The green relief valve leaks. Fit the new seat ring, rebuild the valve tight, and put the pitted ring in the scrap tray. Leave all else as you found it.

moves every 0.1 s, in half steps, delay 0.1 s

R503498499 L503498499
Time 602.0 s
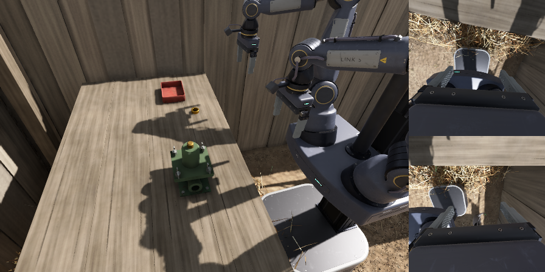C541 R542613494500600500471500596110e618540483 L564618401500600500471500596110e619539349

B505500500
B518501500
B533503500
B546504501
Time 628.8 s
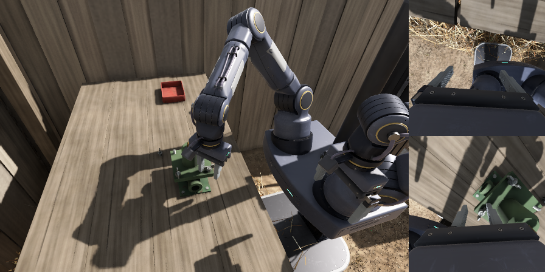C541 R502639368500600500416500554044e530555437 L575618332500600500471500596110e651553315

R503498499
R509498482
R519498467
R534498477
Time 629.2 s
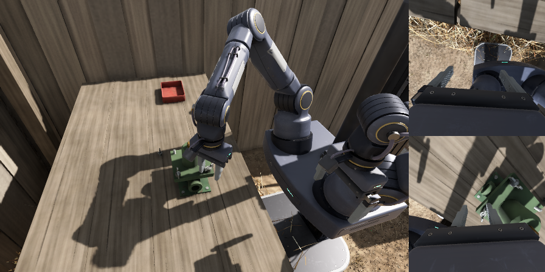C541 R503639366500600500416500554044e530555436 L575618332500600500471500596110e651553315

R545498495
R546498520
R535498542
R514498552
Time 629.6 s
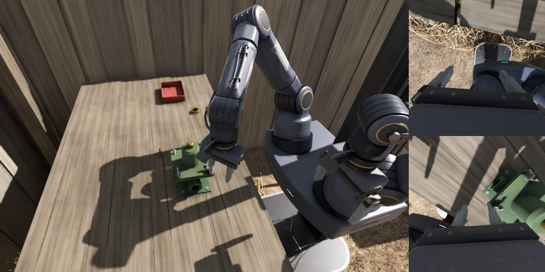C541 R512639366499600500416500554044e532553435 L575618332500600500471500596110e651553315

R490498547
R471498528
R458498513
R460500509
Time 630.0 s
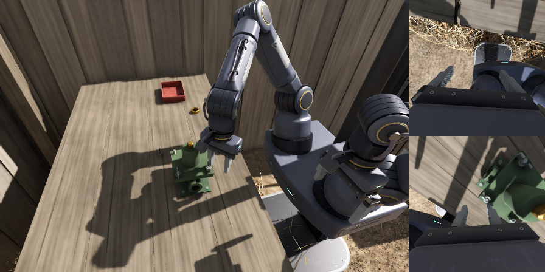C541 R509639374500600500416500554044e534551442 L575618332500600500471500596110e651553315

R474500507
R484498496
R487498485
R493498487
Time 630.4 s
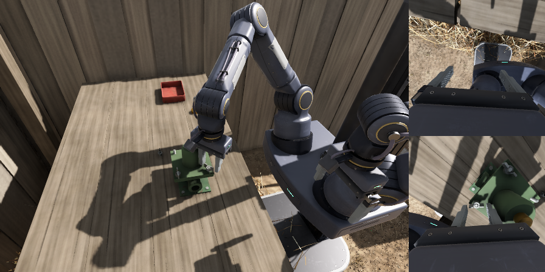C541 R503639373500600500416500554044e532553442 L575618332500600500471500596110e651553315

hold
R502498501
R502498501500500500474
hold
R502500501
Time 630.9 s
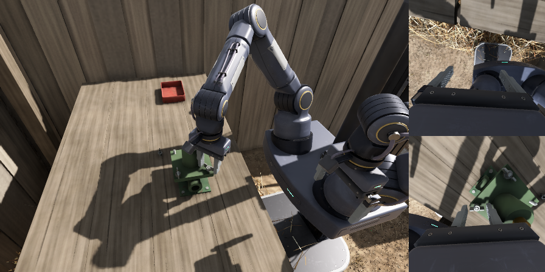C541 R502639372500600500416500554044e531554440 L575618332500600500471500596110e651553315

hold
hold
hold
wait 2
R502486501
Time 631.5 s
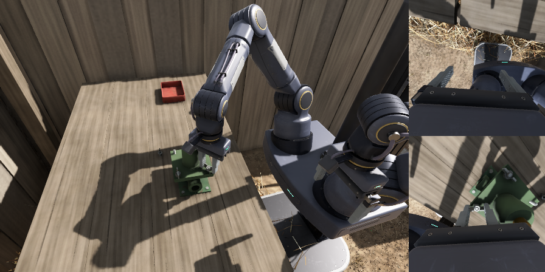C541 R502639372500600500416500554033e531554440 L575618332500600500471500596110e651553315

R505472503500502500500
R525466508499516502500
R550476516500534500500e530476524
R565514521500550500500
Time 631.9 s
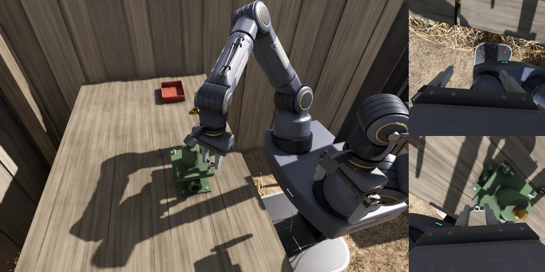C541 R507633374500600500423500564033e536550443 L575618332500600500471500596110e651553315

R569554523500560500500
R559572520498566499500
R546572516498566499500
R530562511500554500500
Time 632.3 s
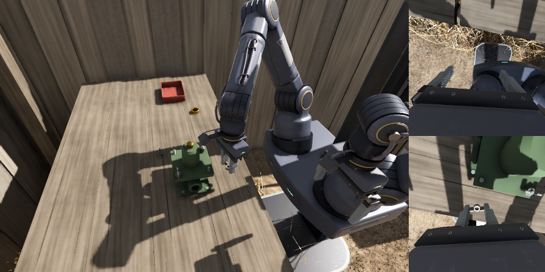C541 R520647378500600500461500592033e540548442 L575618332500600500471500596110e651553315

R517554506500542500500
R507540504500524500500
R504528502
R502514501
